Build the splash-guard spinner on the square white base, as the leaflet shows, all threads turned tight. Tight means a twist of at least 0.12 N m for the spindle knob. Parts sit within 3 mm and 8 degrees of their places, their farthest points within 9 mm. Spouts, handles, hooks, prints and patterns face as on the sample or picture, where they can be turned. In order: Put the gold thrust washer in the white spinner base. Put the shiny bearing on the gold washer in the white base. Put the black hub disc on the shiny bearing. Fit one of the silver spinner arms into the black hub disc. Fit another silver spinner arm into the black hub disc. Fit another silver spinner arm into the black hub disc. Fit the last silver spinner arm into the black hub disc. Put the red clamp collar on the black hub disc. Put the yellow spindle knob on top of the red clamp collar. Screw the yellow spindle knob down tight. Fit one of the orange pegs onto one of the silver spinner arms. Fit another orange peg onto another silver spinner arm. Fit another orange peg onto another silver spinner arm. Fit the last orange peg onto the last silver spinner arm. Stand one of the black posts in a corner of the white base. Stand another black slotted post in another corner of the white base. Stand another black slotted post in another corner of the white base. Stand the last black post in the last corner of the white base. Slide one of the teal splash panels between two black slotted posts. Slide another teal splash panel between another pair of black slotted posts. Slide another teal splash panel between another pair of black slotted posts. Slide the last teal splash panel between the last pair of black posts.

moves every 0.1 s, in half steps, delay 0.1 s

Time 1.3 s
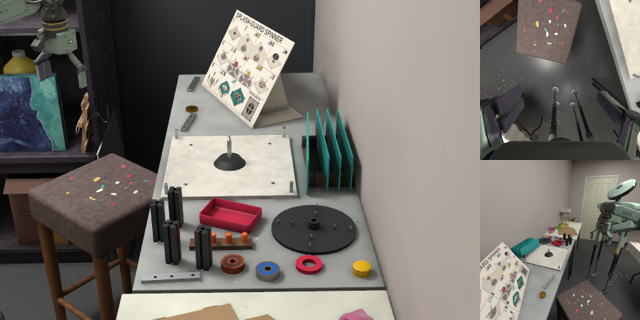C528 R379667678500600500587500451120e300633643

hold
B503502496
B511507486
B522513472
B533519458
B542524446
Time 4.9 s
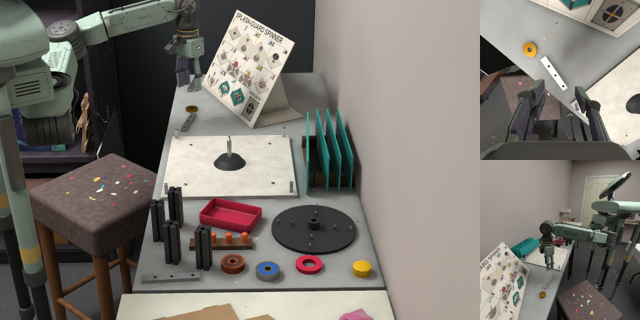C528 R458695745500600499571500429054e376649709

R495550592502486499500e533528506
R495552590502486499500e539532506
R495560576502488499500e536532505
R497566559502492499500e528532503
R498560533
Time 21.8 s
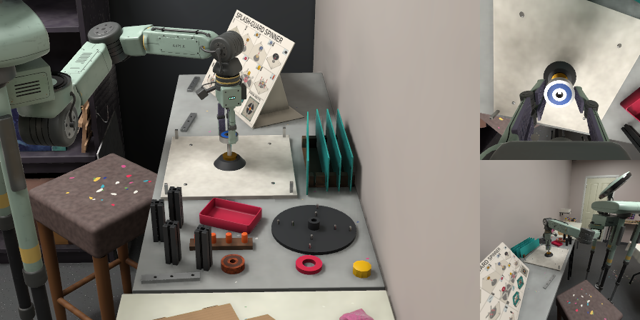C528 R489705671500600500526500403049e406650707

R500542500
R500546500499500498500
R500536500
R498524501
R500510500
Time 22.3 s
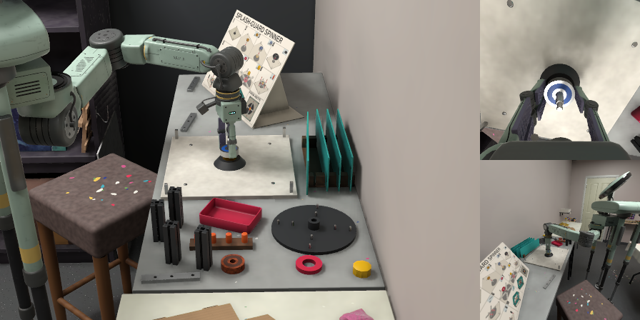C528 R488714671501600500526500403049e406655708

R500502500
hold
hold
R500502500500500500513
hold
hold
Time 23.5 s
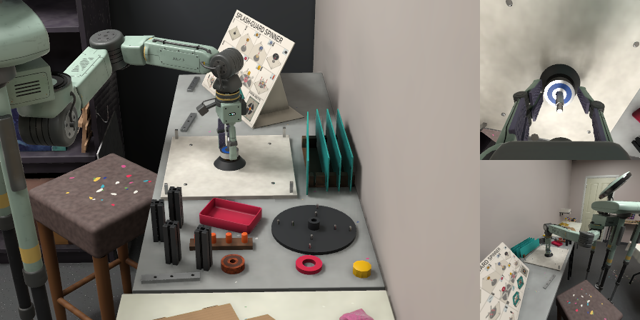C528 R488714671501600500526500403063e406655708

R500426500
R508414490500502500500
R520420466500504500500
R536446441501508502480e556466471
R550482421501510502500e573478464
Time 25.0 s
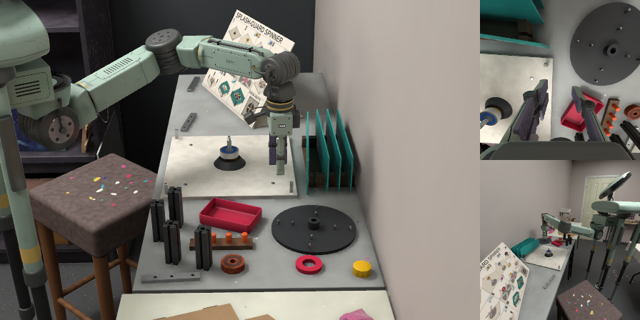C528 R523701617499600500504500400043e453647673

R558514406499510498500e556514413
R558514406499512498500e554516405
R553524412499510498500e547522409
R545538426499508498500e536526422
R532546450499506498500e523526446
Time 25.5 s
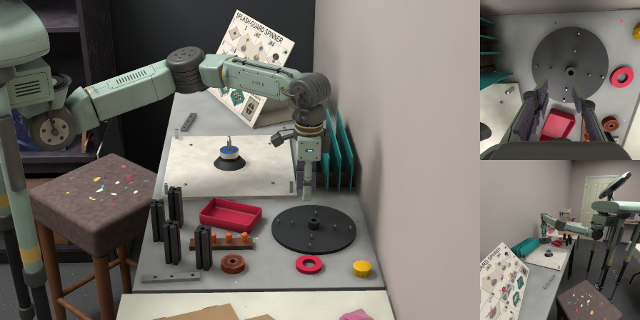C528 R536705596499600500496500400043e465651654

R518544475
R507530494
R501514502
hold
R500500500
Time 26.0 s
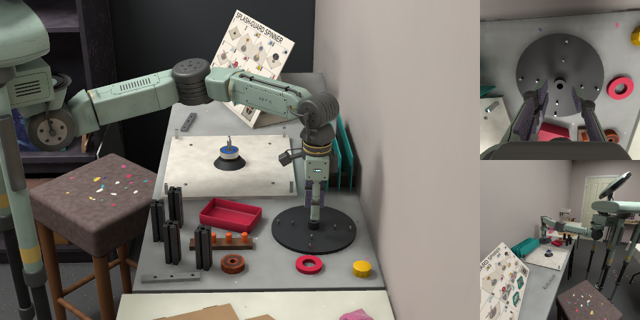C528 R539713591500600500494500400043e468656646

hold
R500506500
R500516500
R500526500
R500536500
R500538500
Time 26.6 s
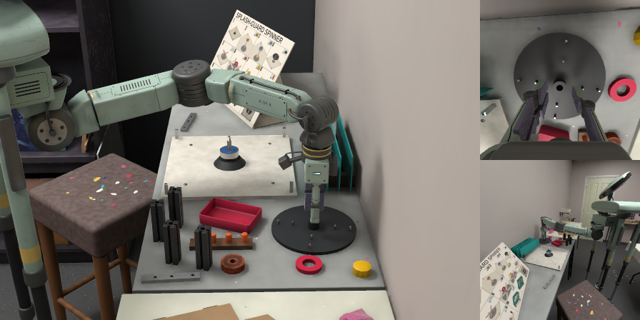C528 R539716591500600500494500400042e468657647

R500530500
R500518500500500500460
R501508502500500500460
R500502500500500500460
R500500500500500500464
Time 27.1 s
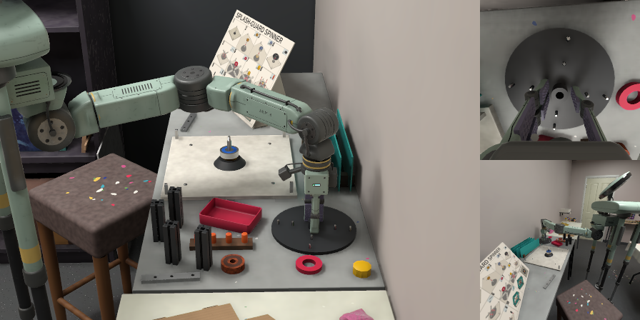C528 R539722591500600500494500400032e469661647

hold
hold
hold
hold
R498484501e498484501
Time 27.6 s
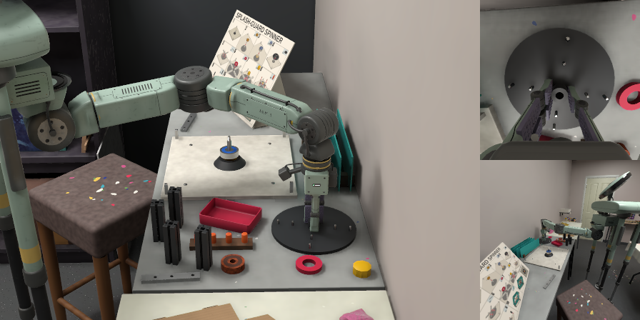C528 R539722591500600500494500400026e469661647

R497464503
R483438513
R461426527500498500500
R441432544500494500500e466456569
R423448555501494502500e452460587
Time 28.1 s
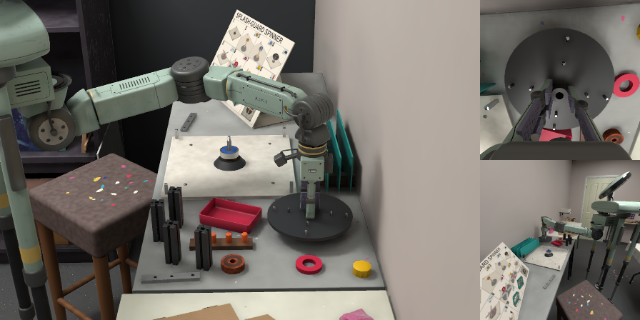C528 R534710595501600500494500400026e464652656

R413462562501494502500e446468593
R409470565501494502500e441478592
R413474570501494502500e436478587
R416474574499494502500e431480582
R426474579499494502500e427484577
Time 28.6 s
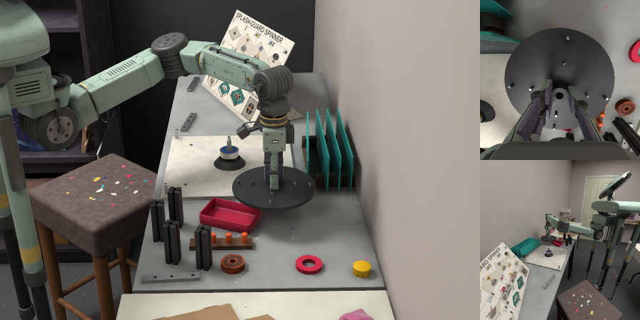C528 R514702609501600501499501400026e452647675

R432472586501492502500e422486572
R442472594501492502500e420490566
R449474598501494502500e419494561
R459474604501494502500e421496554
R468474606500492500500e423498547
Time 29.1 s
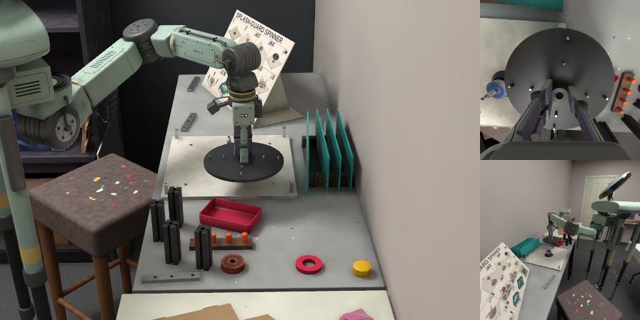C528 R497696631501600500505500400026e431644693

R476474607e428500540
R481474610501494502500e432500532
R483478610501492502500e439502526
R484486603500492500500e444506523
R487514578e458516519
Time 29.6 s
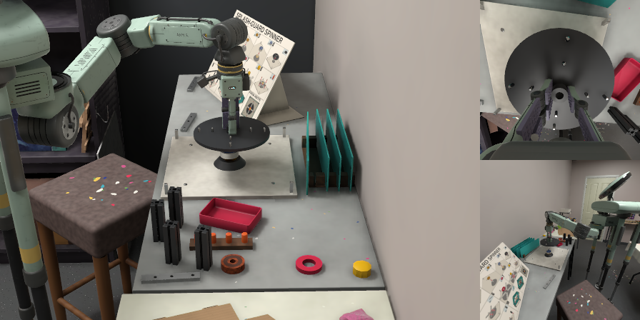C528 R490689662500600500512500401026e410644704

R492540550e475524515
R499544521e490520509
R500530506
R500512500
hold
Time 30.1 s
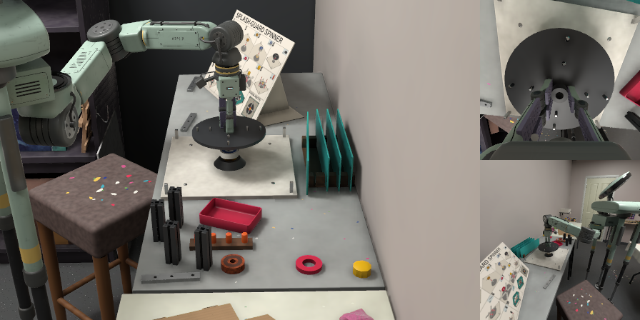C528 R488697671500600500513500401026e406649706

hold
R499504498
R501512498
R502522499
R500526500
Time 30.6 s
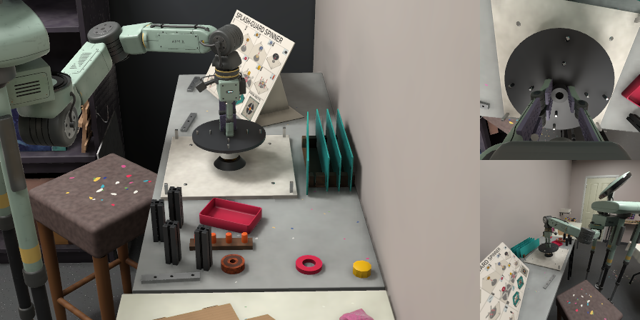C528 R488699671500600500513500401026e406650706

R500532500
R500536500
R500532500
R498524501
hold
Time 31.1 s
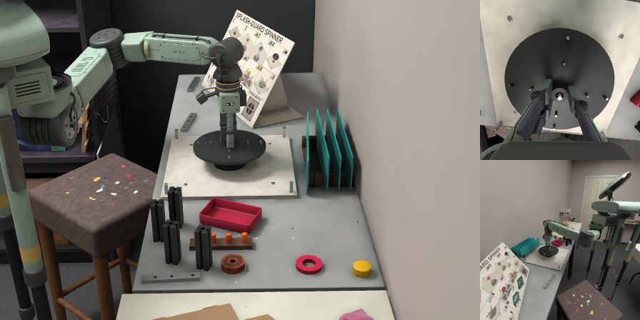C528 R489708671500600500513500401026e406654707

R500502500
hold
hold
R500500500500500500512
hold
hold
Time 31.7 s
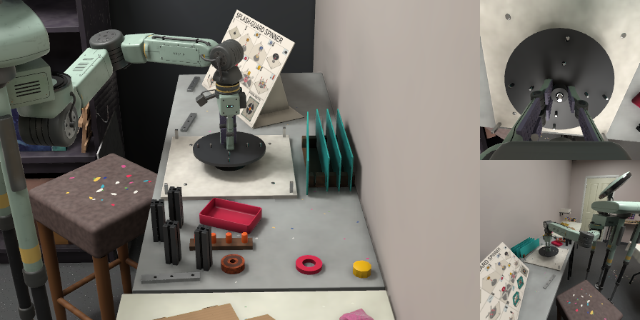C528 R488709671500600500513500401029e406655708

hold
hold
hold
R500492500e499488498
R500476500
R499452496
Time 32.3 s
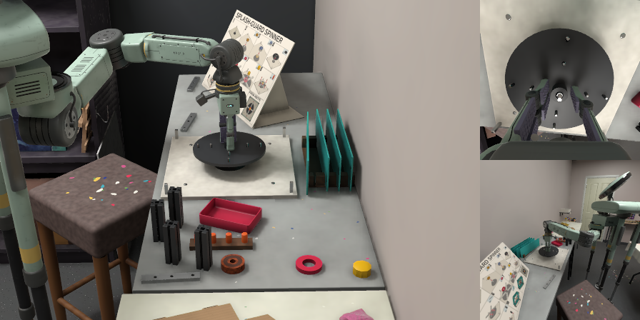C528 R488708671500600500513500401038e406655707

R497428490
R489424468e505458488
R480442433e511462487
R471468404500502500496e519468485
R468486395e526476483
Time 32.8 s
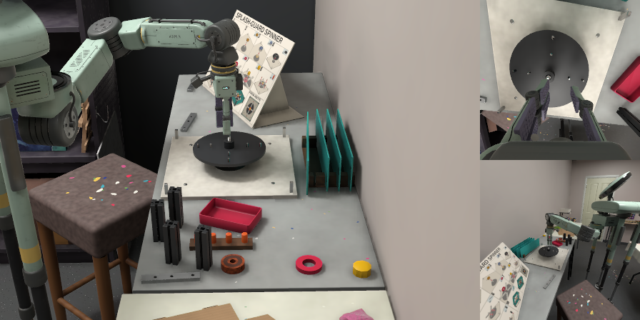C528 R486692661501600500513500401038e407646705

R468494395e530478482
R468496393498502501500e538480478
R468496393e541478475
R465496391499502502500
R466496393501502502500
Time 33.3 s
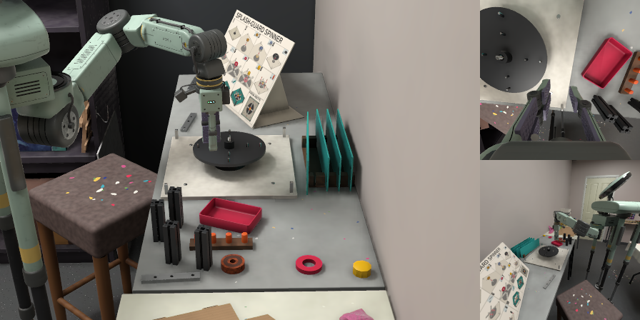C528 R478690634501600500511500401034e415640700

R468496395e563494463
R468496393498502501500e572506458
R468496393498502501500e570496451
R468496393e574500443
R468496395498502501500e578508436
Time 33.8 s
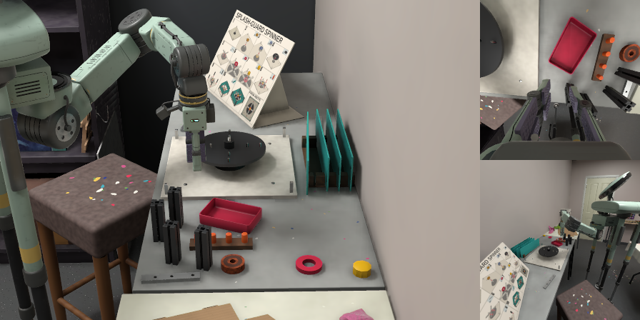C528 R469689606500600501510501400034e432637689

R468496395e572498427
R468496395498502501500e570500420
R468496395e570508411
R468496393500502500500e564500405
R468496395500502500500e551488402
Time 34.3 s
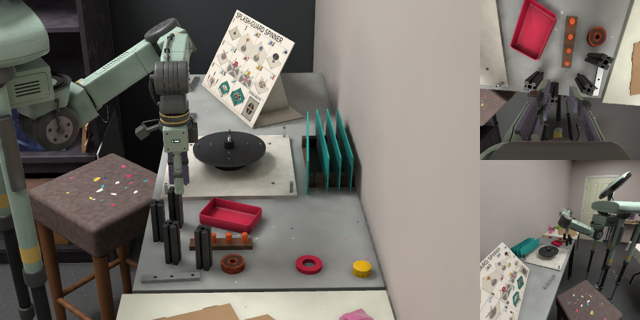C528 R461688578500600500508500400034e451637670

R468494395e551506396
R469506397498502499500e545516397
R471530404498504501500e535514404
R475558420
R484582446
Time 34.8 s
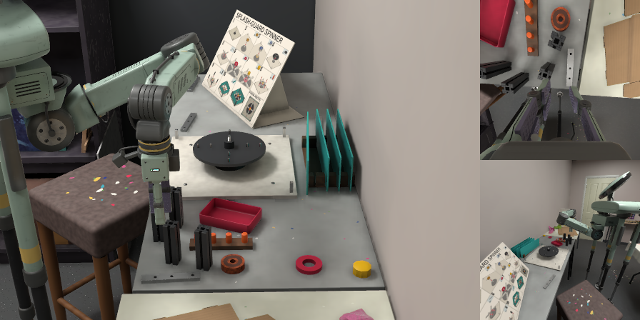C528 R454691551500600501506501400034e464638642

R492598469
R497602488e515544488
R499586498e510534497
R499564502
R500536500
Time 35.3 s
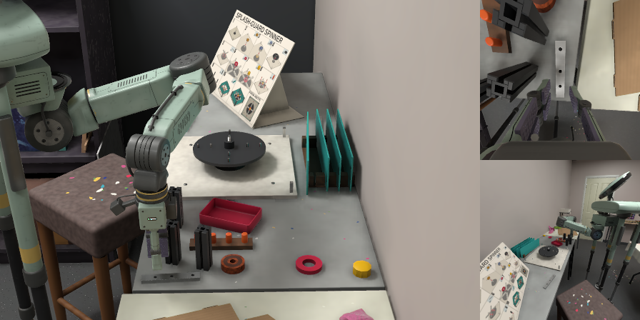C528 R452715545500600501506501400034e469647634

hold
hold
hold
hold
R501514502
R501528502
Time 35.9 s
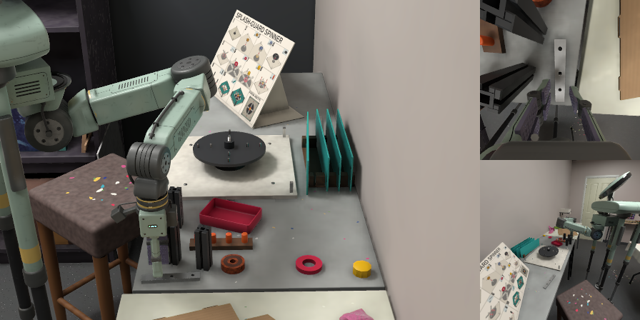C528 R452718545500600500506500400034e469649634

R500534500
R499528498500500500466
R500518500
R500508500
hold
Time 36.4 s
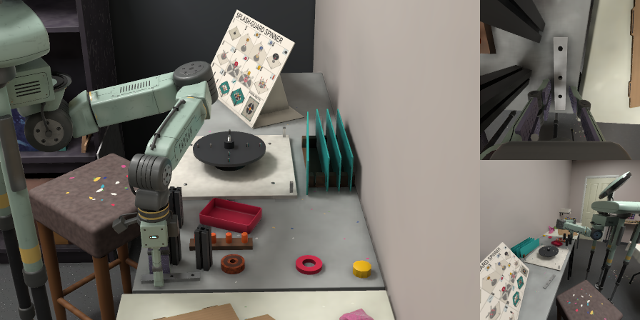C528 R452725546500600500506500400026e470653633

hold
hold
hold
hold
R500482500
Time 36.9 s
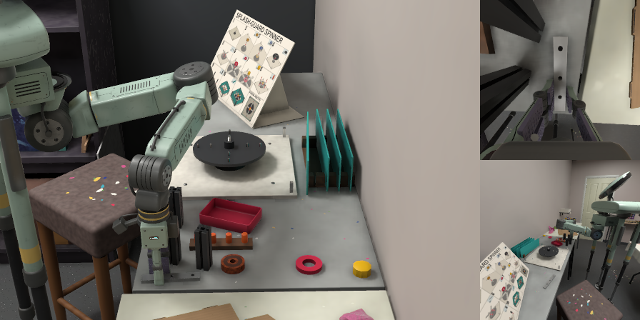C528 R452725546500600500506500400020e470653633

R500462500e494476502
R500430500e491460504
R500406500e487452507
R500392500
R501388502
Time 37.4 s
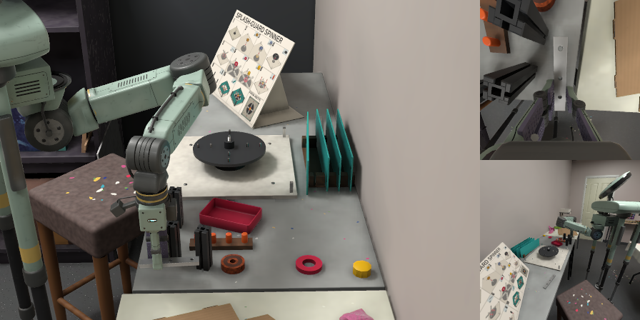C528 R452709546500600500506500400019e468644635

R503388505
R508388516e479452516
R518414547
R533438578
R542472597500502500500
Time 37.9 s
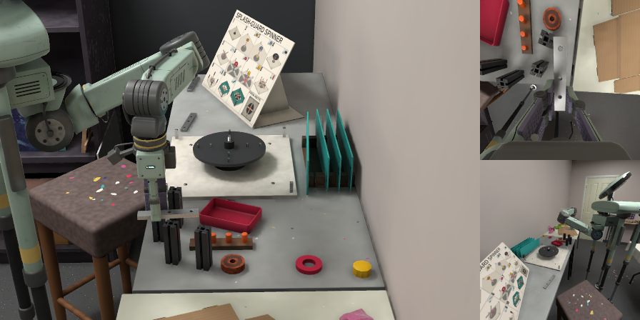C528 R454684550500600500506500400019e464635639

R546496604
R545510608502502499500
R544514606e465530596
R544516606e458526592
R545516608502502499500e441504592
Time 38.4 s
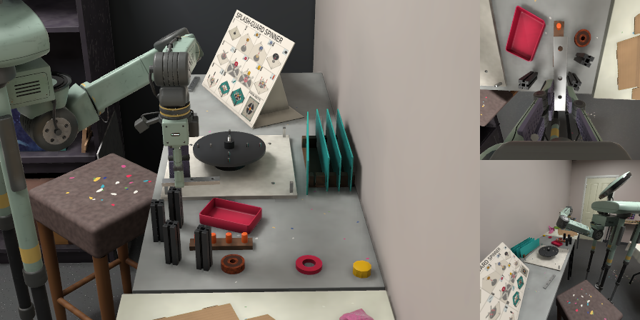C528 R466682579500600500504500400019e454643669

R547514608e437504585
R547514610e438510578
R544514606e435504569
R544514606500502500500e435500560
R545514608e443514552
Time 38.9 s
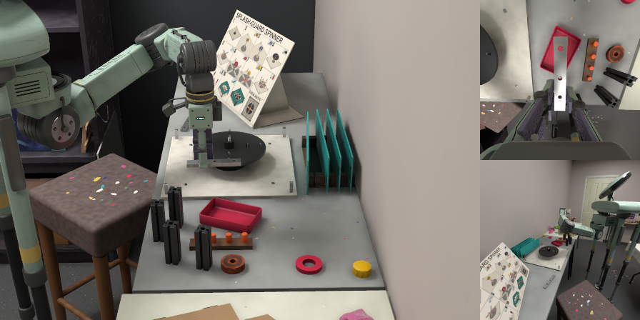C528 R477686607500600500503500400019e437644689

R544514606502502499500e445506543
R547516608e444496537
R546512604e452500531
R546512604e463512526
R544514606500502500500e471520522
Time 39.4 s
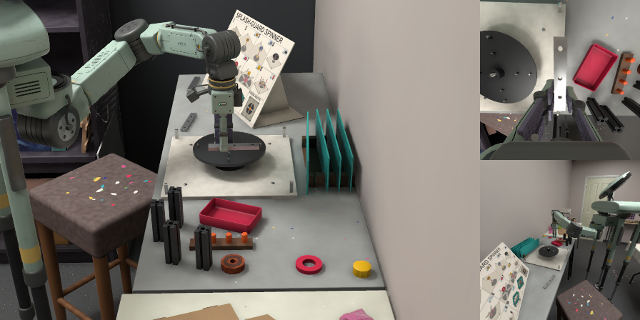C528 R487689632500600500502500400019e426646697

R544514606e478522518
R544514606e481520515
R545518602501502498500e487518512
R542524599e492518508
R531542572e496524507
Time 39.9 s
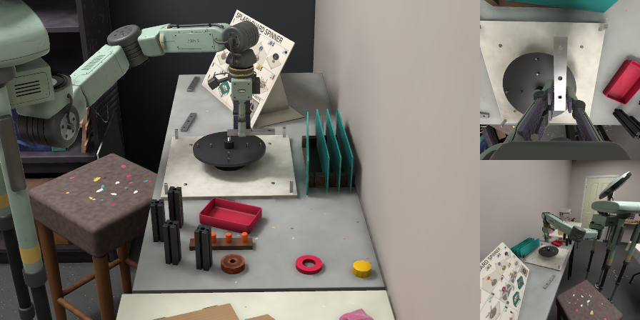C528 R498693660500600499501499400019e420651701

R520556544
R510550516
R503534503
R499516498
hold
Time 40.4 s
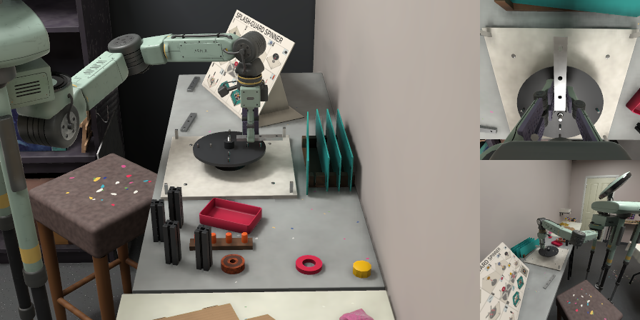C528 R503704671500600500500500400019e419657703

hold
R502504499
R502510499499500502500
R500514500
R500514500
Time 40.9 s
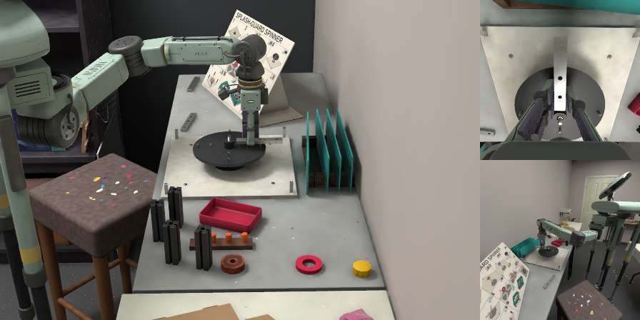C528 R503707671499600499500499400019e420659703

R500514500
R500512500
R500508500
hold
hold
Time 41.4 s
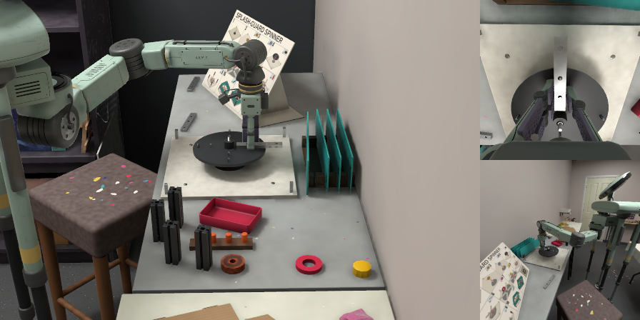C528 R503709671499600499500499400019e420660703

R500500500500500500511
hold
hold
hold
hold
R500490500
